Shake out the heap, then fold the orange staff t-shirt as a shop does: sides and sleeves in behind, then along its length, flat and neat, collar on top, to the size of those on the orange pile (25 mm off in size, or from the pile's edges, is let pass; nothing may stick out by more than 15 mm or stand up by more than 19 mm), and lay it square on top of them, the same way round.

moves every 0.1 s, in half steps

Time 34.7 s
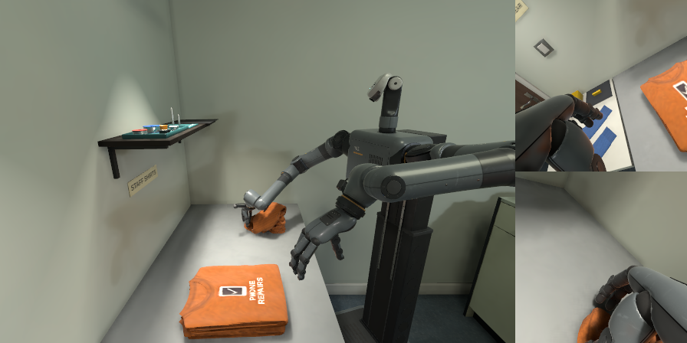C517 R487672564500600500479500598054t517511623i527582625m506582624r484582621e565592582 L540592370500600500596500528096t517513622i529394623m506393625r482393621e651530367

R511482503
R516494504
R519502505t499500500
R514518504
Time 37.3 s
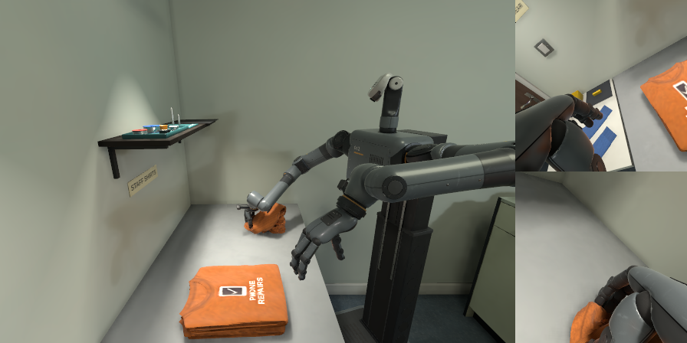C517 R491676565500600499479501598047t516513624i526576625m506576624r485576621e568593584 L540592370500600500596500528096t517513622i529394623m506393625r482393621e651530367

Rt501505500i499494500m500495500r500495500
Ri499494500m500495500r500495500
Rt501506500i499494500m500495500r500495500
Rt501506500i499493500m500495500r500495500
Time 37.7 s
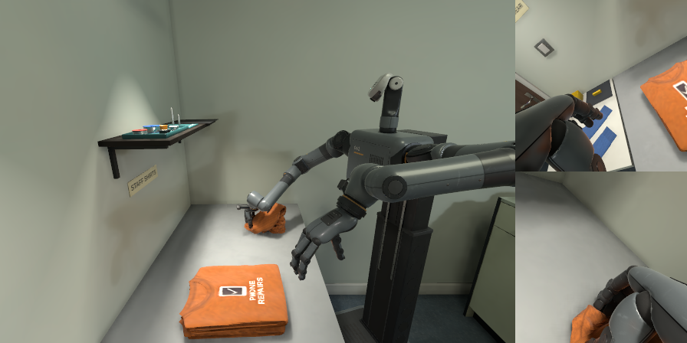C517 R491676565500600499479501598039t516514624i525568625m506570624r485570621e568593584 L540592370500600500596500528096t517513622i529394623m506393625r482393621e651530367

Rt501507500i499493500m500495500r500495500
Rt501507499i499493499m500495500r500495500
Rt501508499i499493499m500495500r500495500
Rt501508500i499494500m500495500r500495500
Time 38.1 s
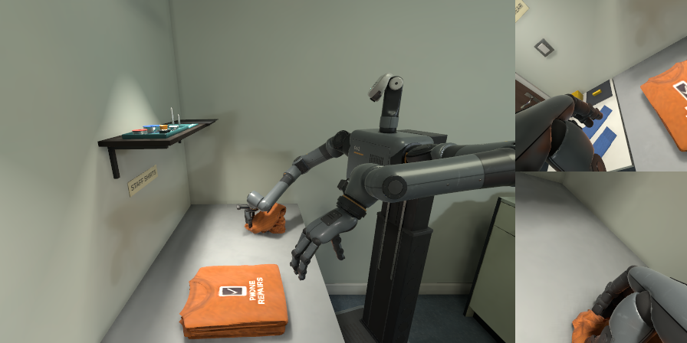C517 R491676565500600499479501598027t516519624i525560625m506564625r486564621e568593584 L540592370500600500596500528096t517513622i529394623m506393625r482393621e651530367

R501508502m500495500r500495500
Rt501507500i500495500m500495500r500495500
Rt501502500i499493500m500495500r500495500
Ri499493499m500495500r500495500
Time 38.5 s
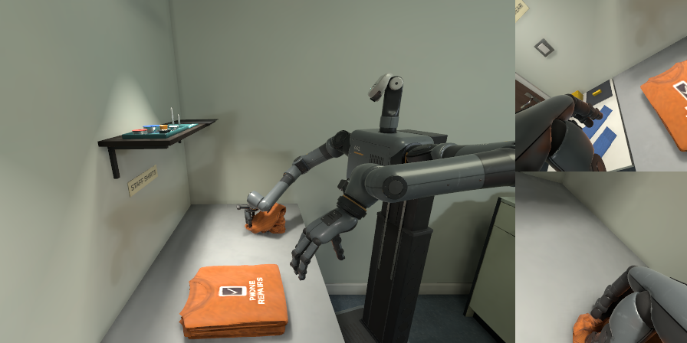C517 R491676565500600499479501598019t516521624i524554625m506558625r486558621e568593584 L541592370500600500596500528096t517513622i529394623m506393625r482393621e651530367

R500506504i499493499m500495500r500495500
Rm500495500r500494500
R501508502m500494500r501494500
Rm500494500r501494500
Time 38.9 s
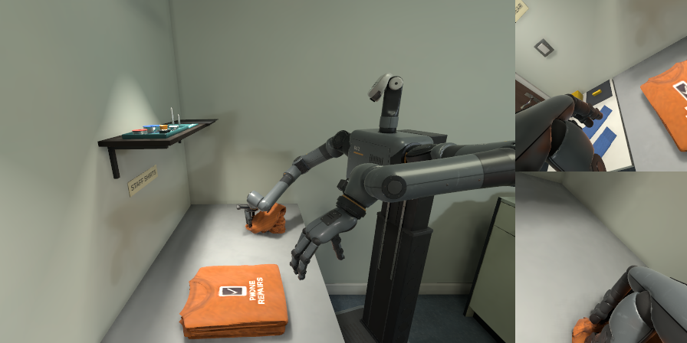C517 R490676565500600499479500598014t516519624i523547624m506552625r487552621e568593584 L540592370500600500596500528096t517513622i529394623m506393625r482393621e651530367

Rt501508499m500499499
Rt501519497i500495498m500498498
Rt502529493i499489495m500495496
Rt503533489i499486493m500493496
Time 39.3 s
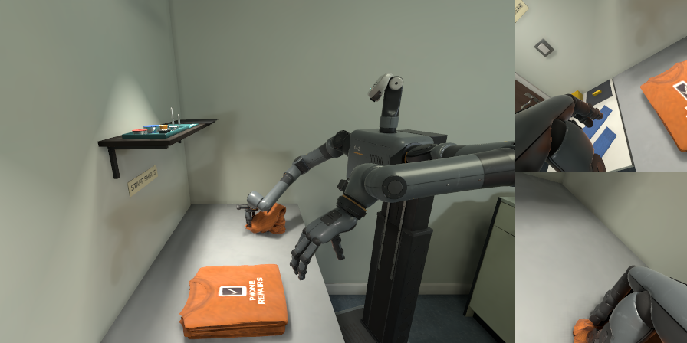C517 R490676565500600499479500598005t516526624i523546623m506550624r487548621e568593584 L540592370500600500596500528096t517513622i529394623m506393625r482393621e651530367

Rm500493496
Rt504530490m500493497
Rm500492497
Rt504530490
Rm500491496
Rt504530489
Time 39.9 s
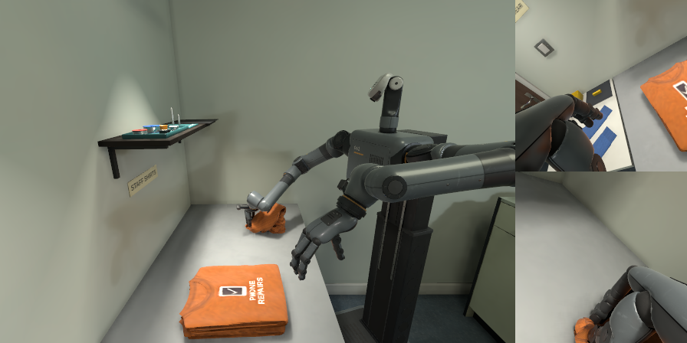C517 R490676565500600500479500598004t516528624i524547624m506549625r487548621e568593584 L540592370500600500596500528096t517513622i529394623m506393625r482393621e651530367

hold
hold
hold
R501506502
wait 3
R501484502
R499460503
R496434500t504530489m500491495
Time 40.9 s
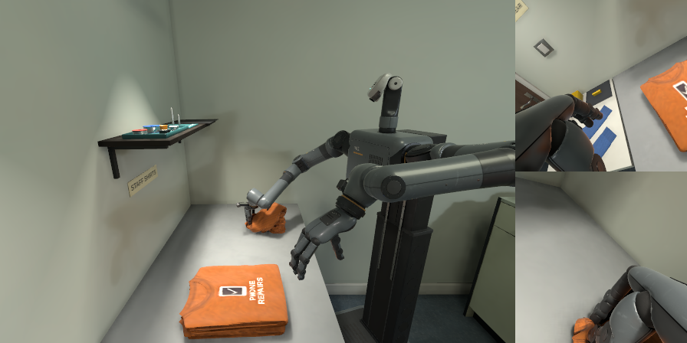C517 R490670565500600500480500598004t516528624i524547624m506549625r487548622e568592586 L540592370500600500596500528096t517513622i529394623m506393625r482393621e651530367

R495414499
R496410498502498503500e498464524
R495412496502496508500e500460528
R493414495502492515500
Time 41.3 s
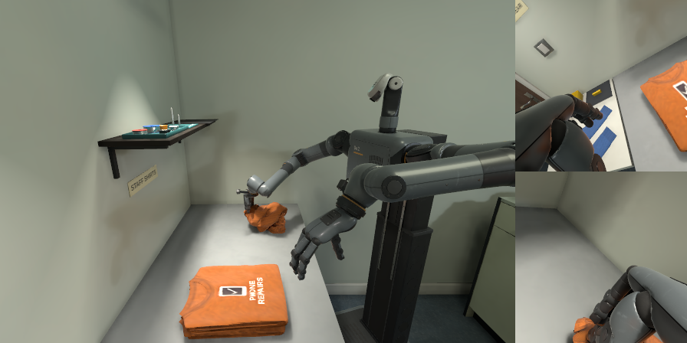C517 R489650564495600501477498597003t516529624i524548624m506549625r487548622e568584591 L540592370500600500596500528096t517513622i529394623m506393625r482393621e651530367

R493416495500488521500
R494416494500486523500
R496418493500486523500
R494418490501486522500
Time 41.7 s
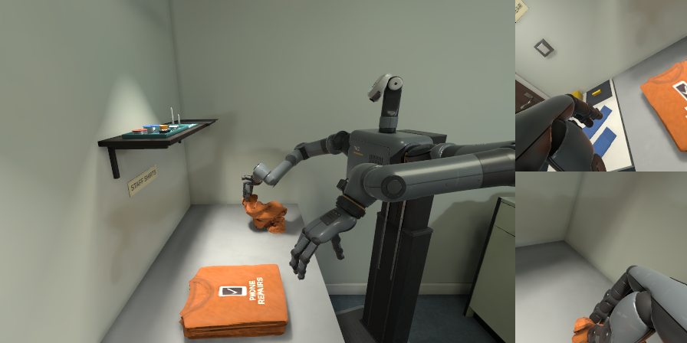C517 R487632563477597500468493594003t516529624i524548624m506549625r487548622e572577598 L540591370500600500596500528096t517513622i529394623m506393625r482393621e651531367

R493420488501486522500e513458523
R489420485500486523500e512458521
R489420485501486525500e513462518
R489422485502486524500e511466515
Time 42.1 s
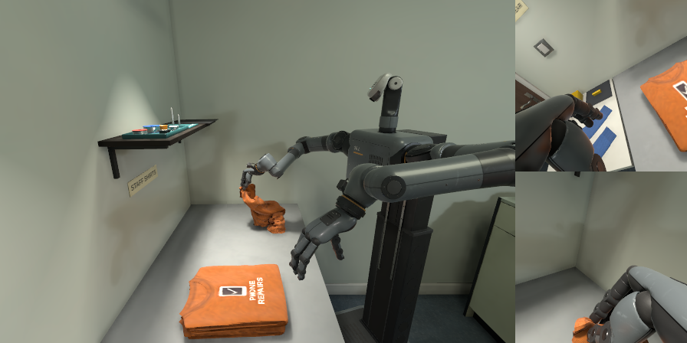C517 R484614559460592498460485590003t517529624i524548624m506549625r487548621e575568603 L540592370500600500596500528096t517513622i529394623m506393625r482393621e651530367

R489424485501486522500e510464513
R487424482500486523500
R486424480501486525500
R485426478501486525500
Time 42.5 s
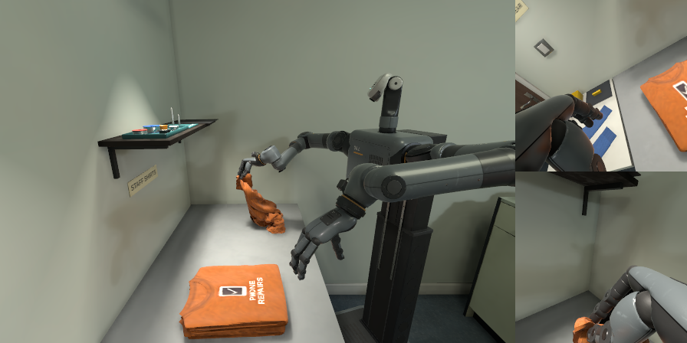C517 R480597555445583493454476586003t517529624i524548624m506549625r487548621e577561605 L540592370500600500596500528096t517513622i529394623m506393625r482393621e651530367

R485428478501486525500
R486434480501486522500
R486442483500488521500e505476504
R488456486500490516500
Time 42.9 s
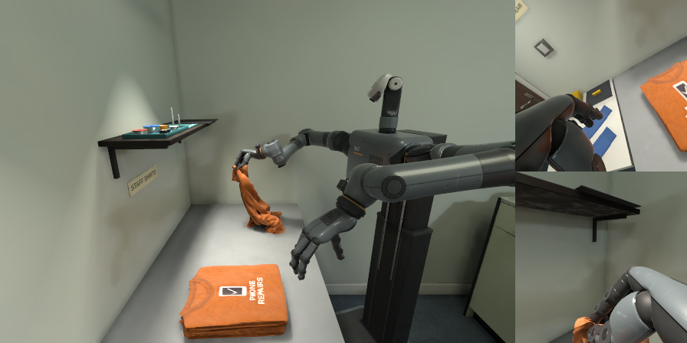C517 R477583551433573488451468581003t517529624i524548624m506549625r487548621e578557606 L540592370500600500596500528096t517513622i529394623m506393625r482393621e651531367

R491470489500494512500
R496484493
hold
hold
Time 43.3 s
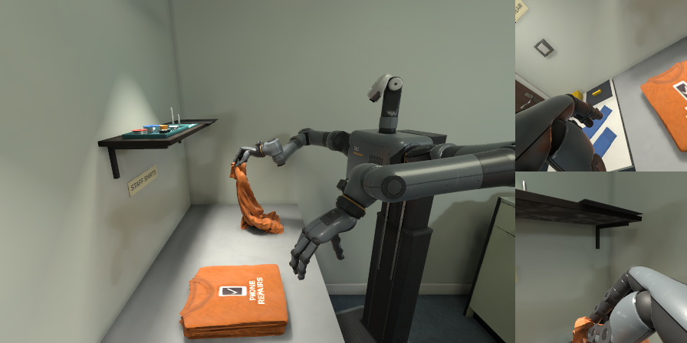C517 R476580550431571487450466580003t517529624i524548624m506549625r487548621e578556606 L540592370500600500596500528096t517513622i529394623m506393625r482393621e651531367

R501500502500498500500
hold
hold
hold
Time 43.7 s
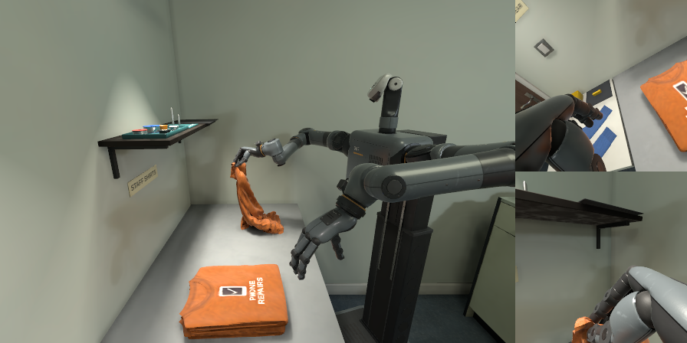C517 R476580550431571486450466580003t517529624i524548624m506549625r487548621e578556607 L540592370500600500596500528096t517513622i529394623m506393625r482393621e651531367

R501478495501498506500
R502454492503496512500
R503432489501492518500
R504416486501490522500e513464506
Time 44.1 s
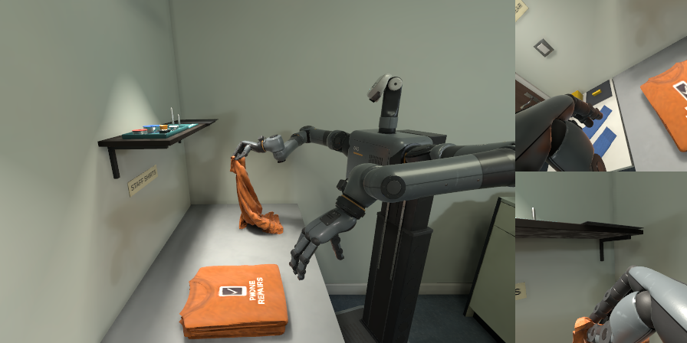C517 R476569548424563484450460577003t517529624i524548624m506549625r487548621e579553607 L540592370500600500596500528096t517513622i529394623m506393625r482393621e651531367

R504408486503490526500e514456504
R504408486503490526500
R504410486502490524500
R502408487505488525500
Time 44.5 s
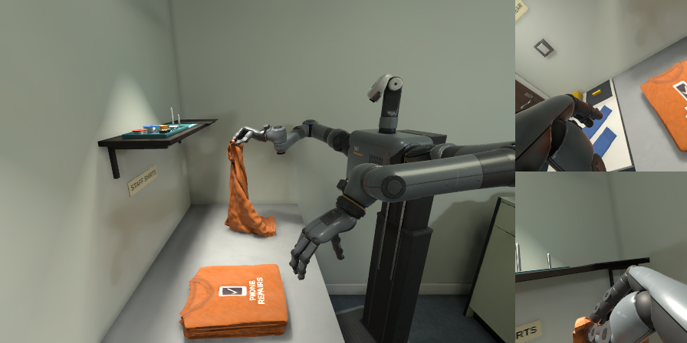C517 R476548544415549479453449572003t517529624i524548624m506549625r487548621e582544608 L540592370500600500596500528096t517513622i529394623m506393625r482393621e651531367

R503410489505488525500e518456499
R503408489503490526500e516460500
R503408489502490524500e502498499
R503408489504492523500e491532505
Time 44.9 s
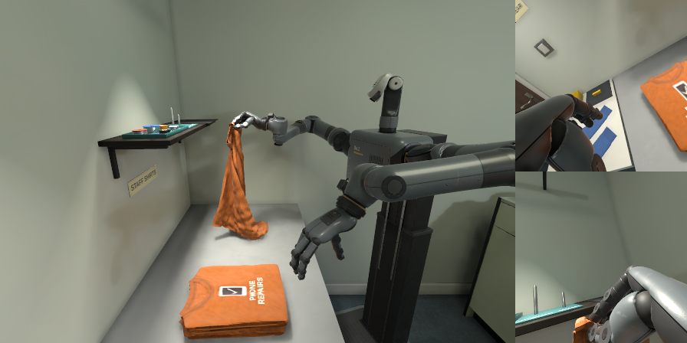C517 R476528542410534473458439567003t517530624i524548624m506549625r487548621e585538608 L540592370500600500596500528096t517513622i529394623m506393625r482393621e651530367

R503410494506494522500e488524500
R503408494505494520500e491502496
R507408492505494520500e495488496
R511408491506494522500e495488496
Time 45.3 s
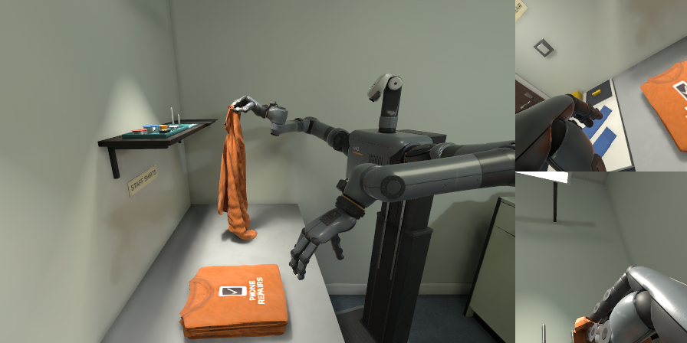C517 R477507540407521471465430562003t517530624i524548624m506549625r487548621e583540607 L540592370500600500596500528096t517513622i529394623m506393625r482393621e651530367

R511408491506494522500e493490495
R509408492503494521500e487494494
R510408494505494520500e484498493
R511410496505494520500e482502492
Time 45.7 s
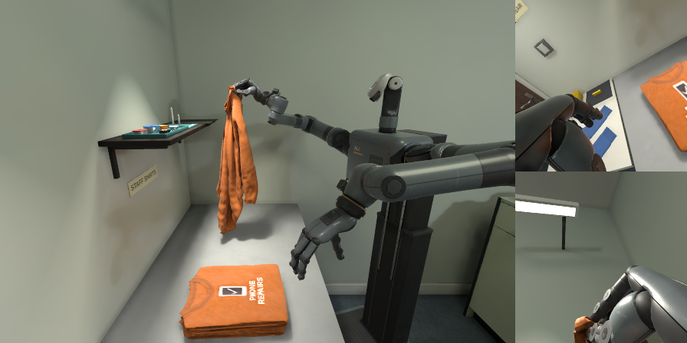C517 R479487538406508467473423558003t518530624i524548624m506549625r487548621e581538606 L540592370500600500596500528096t517513622i529394623m506393625r482393621e651530367

R511414496505494520500e481500490
R511426496504494519500
R510442497504496514500
R506458499503498510500
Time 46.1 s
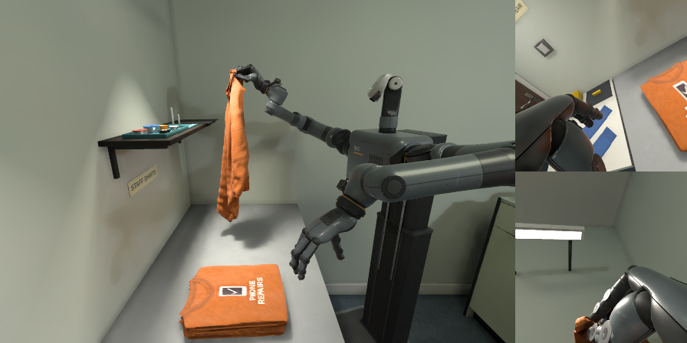C517 R481472537407498464480419555003t518530624i524549624m506549625r487548621e576539604 L540592370500600500596500528096t517513622i529394623m506393625r482393621e651530367

R504478500501498506500
R502492499
hold
hold
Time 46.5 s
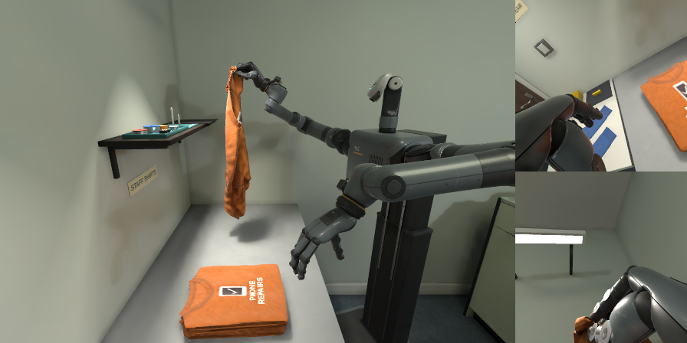C517 R481470537407497463481418554002t518530624i524549624m506549625r487548621e575539603 L540592370500600500596500528096t517513622i529394623m506393625r482393621e651530367

hold
hold
hold
hold
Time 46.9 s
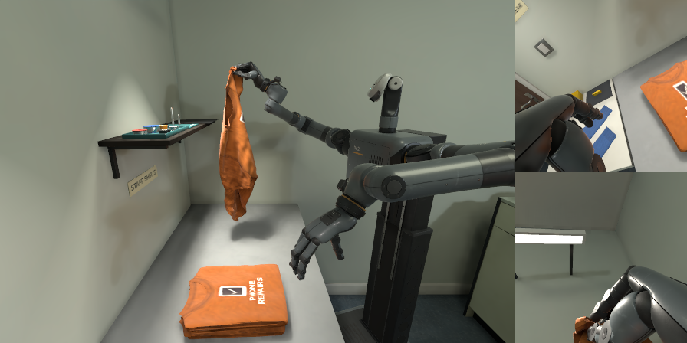C517 R481470537407497463481418554002t518530624i524549624m506549625r487548621e575539603 L540592370500600500596500528096t517513622i529394623m506393625r482393621e651530367

hold
hold
hold
hold
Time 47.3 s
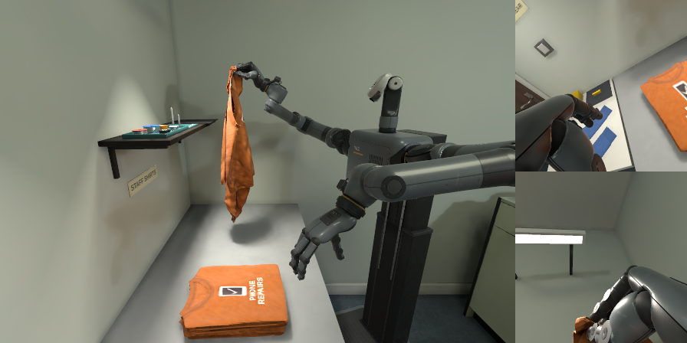C517 R481470537407497463481418554002t518530624i524549624m506549625r487548621e575539603 L540592370500600500596500528096t517513622i529394623m506393625r482393621e651530367

hold
hold
hold
hold
